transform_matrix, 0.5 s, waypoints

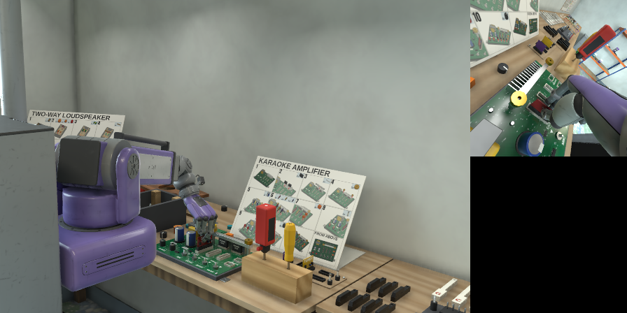R 517 139 61, 0 5 -100, 4 -100 -5, 0, tips 15 42 122, 23 54 121, 5 53 123, -8 29 64, -17 31 57. Base. Camera -558 -982 646, 72 67 -21, 69 -73 3
matrix: 0.999 0.039 0.001 0.517 0.039 -0.998 0.046 0.139 0.003 -0.046 -0.999 0.061; gripper: 0.000; thumb: 0.015 0.042 0.122; index: 0.023 0.054 0.121; middle: 0.005 0.053 0.123; ring: -0.008 0.029 0.064; little: -0.017 0.031 0.057
base: 0.000 0.000 0.000

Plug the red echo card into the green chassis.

matrix: 0.999 0.039 0.000 0.516 0.039 -0.998 0.047 0.139 0.002 -0.047 -0.999 0.054; thumb: 0.018 0.062 0.112; index: 0.022 0.046 0.118; middle: 0.005 0.042 0.117; ring: -0.008 0.029 0.063; little: -0.016 0.031 0.058
